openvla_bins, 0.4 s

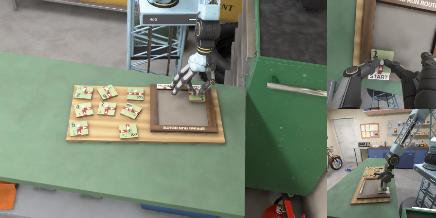R 150 -83 1817, -9 85 52, -99 -1 -16, 9, tips 0 -16 176, 30 110 169, 0 16 179, -30 109 168. Base. Camera 1320, 7 -68 -73

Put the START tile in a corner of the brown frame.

129 130 132 127 129 128 0 128 128 128 128 128 128 128 128 128 128 128 128 128 128 128
